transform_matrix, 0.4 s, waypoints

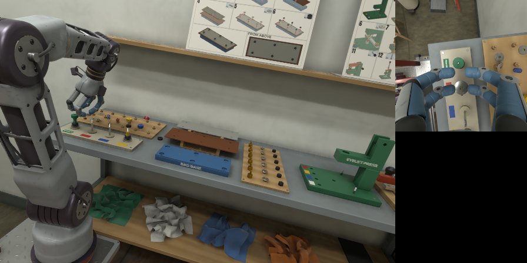R 546 119 70, 3 35 -94, 100 -9 -1, 15, tips 18 -17 129, 18 14 128, -18 19 130, -18 -19 130. Base. Camera -172 -417 379, 92 14 -36, 21 -97 15
matrix: 0.090 0.996 0.026 0.546 0.933 -0.094 0.348 0.119 0.348 -0.008 -0.937 0.070; gripper: 0.015; thumb: 0.018 -0.017 0.129; index: 0.018 0.014 0.128; middle: -0.018 0.019 0.130; ring: -0.018 -0.019 0.130
base: 0.000 0.000 0.000

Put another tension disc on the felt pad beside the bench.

matrix: 0.150 0.987 0.049 0.547 0.925 -0.158 0.347 0.099 0.350 -0.007 -0.937 0.062; thumb: 0.018 -0.017 0.130; index: 0.018 0.014 0.129; middle: -0.018 0.014 0.128; ring: -0.018 -0.014 0.128
